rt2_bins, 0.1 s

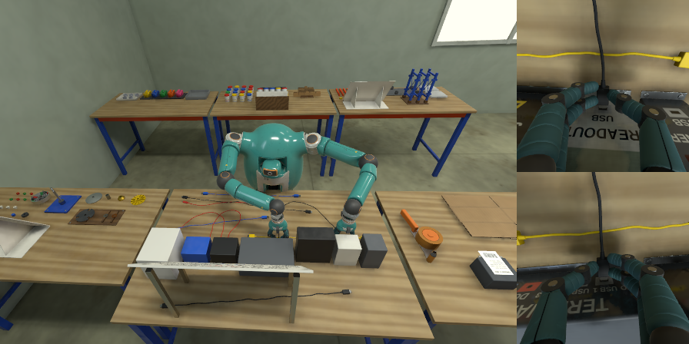R 512 38 911, 1 5 -100, 1 100 5, 12, tips 0 -14 144, 12 14 146, -12 15 146. L 509 353 909, 5 -5 -100, 2 100 -4, 11, tips 0 14 144, 12 -14 146, -12 -14 146. Base. Camera 1272 28 1966, -78 -8 -63, -7 100 -4

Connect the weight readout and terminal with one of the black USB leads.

0 129 128 128 128 128 128 255 128 128 128 128 128 128 128 128 128 128 128 128 128 128 128 255 128 128 128 128 128 128 128 128 128 128 128 128
